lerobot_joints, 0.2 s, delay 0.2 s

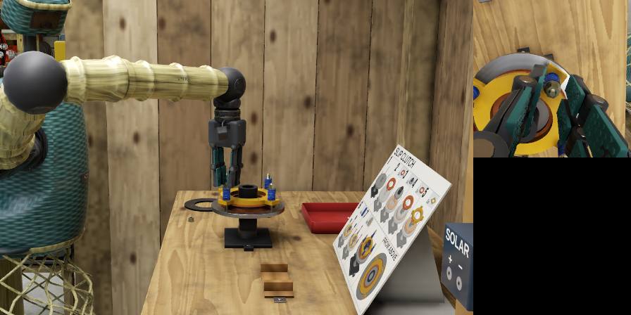R joints 128 51 63 112 -67 -86 162, 661 -236 176, 0 0 -100, -95 30 0, 25. Torso joints 498. Base. Camera 881 -1688 512, -13 97 -19, 99 14 1
{"j1.pos": 128.4, "j2.pos": 51.2, "j3.pos": 62.9, "j4.pos": 112.3, "j5.pos": -67.0, "j6.pos": -85.6, "j7.pos": 161.8, "grip.pos": 22, "t1.pos": 498.3, "forward.pos": 0.0, "left.pos": 0.0, "turn_left.pos": 0.0}

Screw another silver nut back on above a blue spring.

{"j1.pos": 124.6, "j2.pos": 52.3, "j3.pos": 67.7, "j4.pos": 112.3, "j5.pos": -68.9, "j6.pos": -88.1, "j7.pos": 114.0, "grip.pos": 22, "t1.pos": 498.5, "forward.pos": -0.1, "left.pos": 0.0, "turn_left.pos": 0.0}
